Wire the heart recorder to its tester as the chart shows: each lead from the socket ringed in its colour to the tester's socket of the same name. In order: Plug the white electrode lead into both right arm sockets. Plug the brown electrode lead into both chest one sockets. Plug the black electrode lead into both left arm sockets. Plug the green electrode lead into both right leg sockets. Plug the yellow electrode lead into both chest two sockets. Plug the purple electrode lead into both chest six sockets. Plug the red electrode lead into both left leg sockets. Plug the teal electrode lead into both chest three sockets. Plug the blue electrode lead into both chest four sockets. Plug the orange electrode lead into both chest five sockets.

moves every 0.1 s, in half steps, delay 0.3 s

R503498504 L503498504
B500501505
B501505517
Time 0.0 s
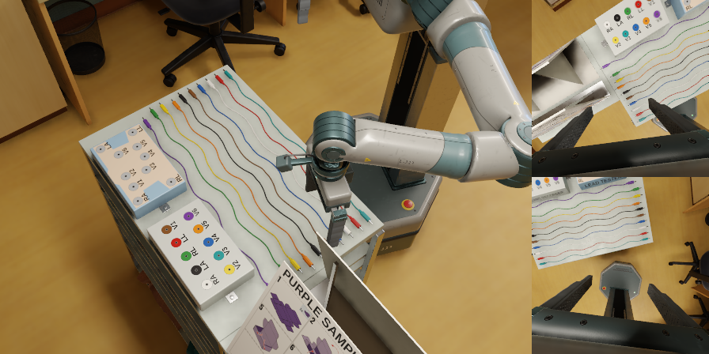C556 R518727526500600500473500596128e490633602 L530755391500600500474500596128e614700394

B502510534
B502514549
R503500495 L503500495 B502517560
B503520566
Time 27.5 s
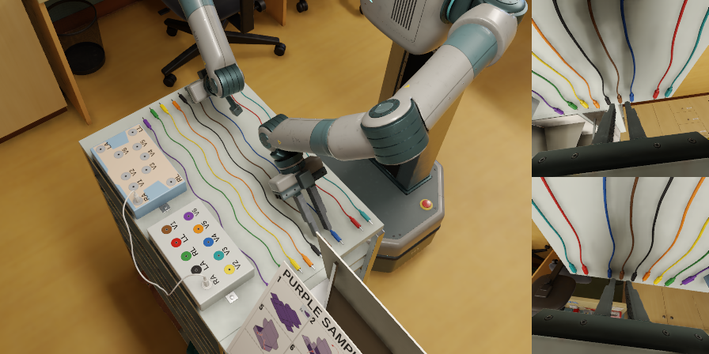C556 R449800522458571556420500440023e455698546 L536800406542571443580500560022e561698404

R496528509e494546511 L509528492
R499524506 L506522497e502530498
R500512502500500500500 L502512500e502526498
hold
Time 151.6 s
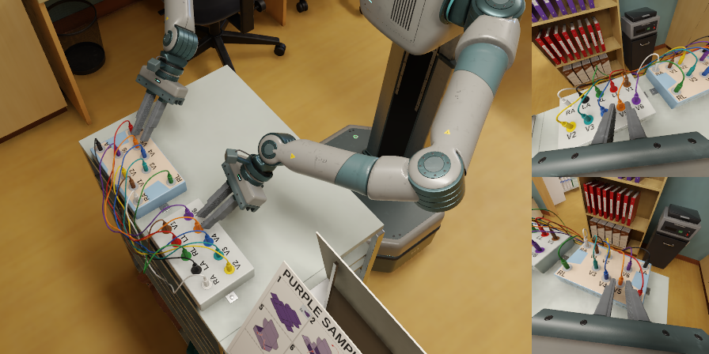C556 R419790471456571444421500562022e449721592 L465789408435571474463500593022e584718391

R545410557 L566408528
R540420549 L557420524
R532436541 L546434520
R521458525 L531460513
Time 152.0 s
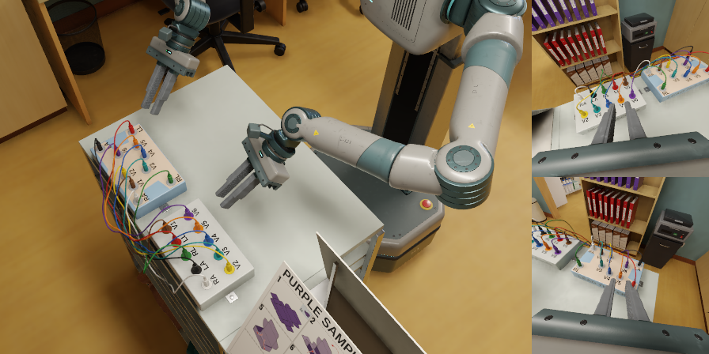C556 R427774482456570444421500562022e449713603 L477774413434571473463500593022e592708387

L515480505
hold
hold
R502498502
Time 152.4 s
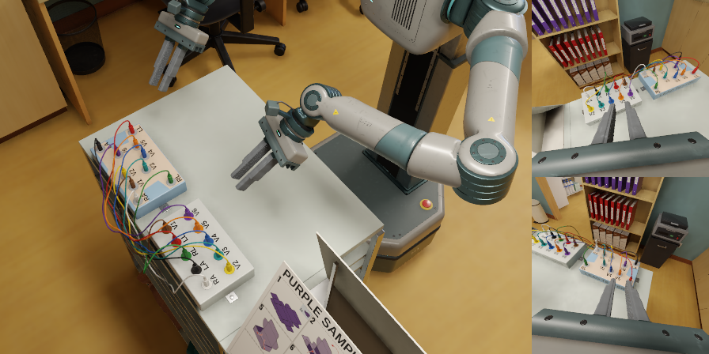C556 R432763489456570444421500562022e450706610 L485762417434571474463500593022e598702385

hold
hold
L502498502
hold
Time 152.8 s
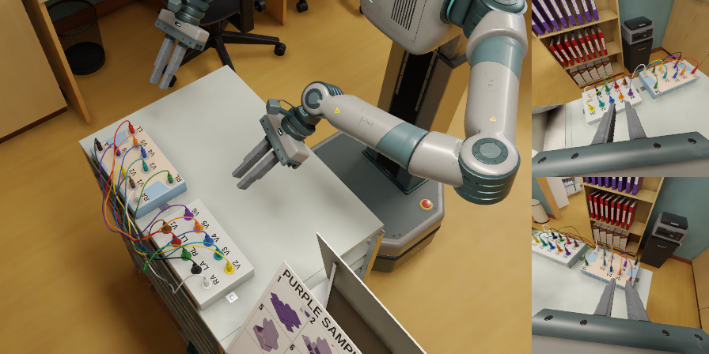C556 R432762489456571444421500562022e451706611 L486761416435571474463500593022e598701385

hold
hold
hold
hold
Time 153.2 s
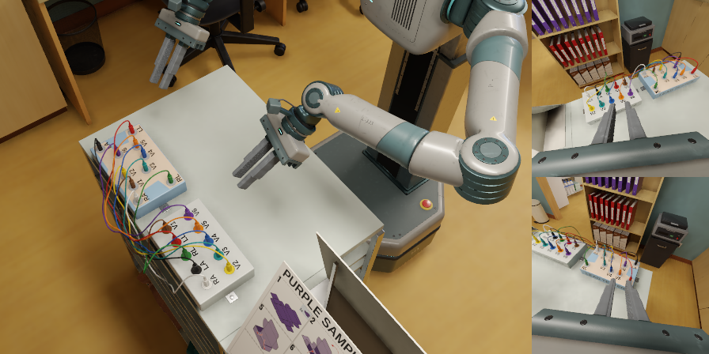C556 R432762489456571444421500562022e451706611 L486761417435571474463500593022e598701385

hold
hold
hold
hold
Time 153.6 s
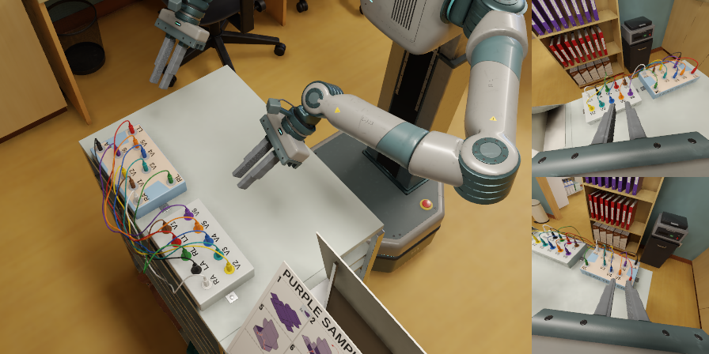C556 R433762489456571444421500562022e451706611 L486761417435571474463500593022e598701385

done
